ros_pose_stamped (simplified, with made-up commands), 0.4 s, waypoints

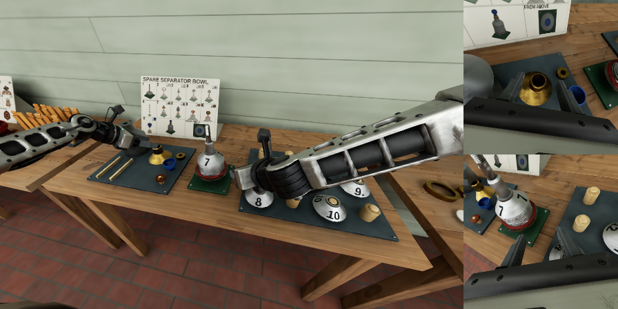R 451 64 115, 62 45 -64, 59 -81 0, 57. L 544 458 91, 67 -35 -65, -46 -89 1, 60. Camera 123 20 444, 75 18 -63, 23 -97 0
right_pose: {position: {x: 0.4509, y: 0.0637, z: 0.1151}, orientation: {x: -0.860, y: -0.283, z: -0.404, w: 0.131}}
right_gripper: {position: 0.0575}
left_pose: {position: {x: 0.5439, y: 0.4578, z: 0.0912}, orientation: {x: 0.882, y: -0.213, z: 0.407, w: 0.103}}
left_gripper: {position: 0.0595}

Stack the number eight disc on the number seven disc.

right_pose: {position: {x: 0.4442, y: -0.0018, z: 0.0882}, orientation: {x: -0.862, y: -0.282, z: -0.401, w: 0.131}}
left_pose: {position: {x: 0.5438, y: 0.4577, z: 0.0916}, orientation: {x: 0.882, y: -0.213, z: 0.407, w: 0.102}}
